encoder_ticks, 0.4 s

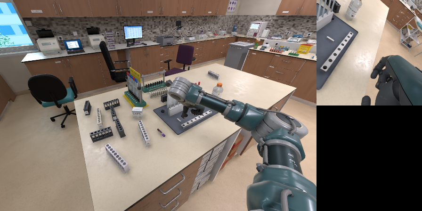R joints 68 69 -61 105 48 -116 111, 491 -431 234, 3 -2 -100, 2 -100 2, 23, tips 17 20 106, 17 73 108, 6 43 74, -10 40 66, -22 39 60. Torso joints 899. Base. Head -29 35. Camera 130 -49 657, 71 -39 -58, -48 -88 0
2816,2835,1356,3246,2593,729,3314,23,17,20,106,17,73,108,6,43,74,-10,40,66,-22,39,60,899,0,0,2048,1723,2452

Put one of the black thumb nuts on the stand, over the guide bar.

2816,2835,1356,3246,2593,729,3314,24,17,20,106,17,74,108,6,43,74,-10,40,65,-21,39,60,899,-5,-88,2085,1724,2450
